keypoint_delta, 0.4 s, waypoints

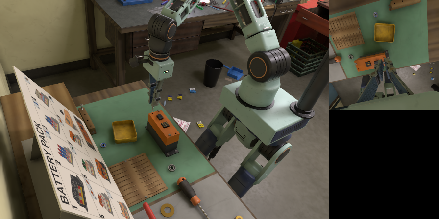R 28 634 750, -1 100 -1, -54 0 84, 8. Base. Camera 795, 7 67 74, 99 -11 0

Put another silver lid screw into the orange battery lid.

R501509500495500506504500493 B500500500
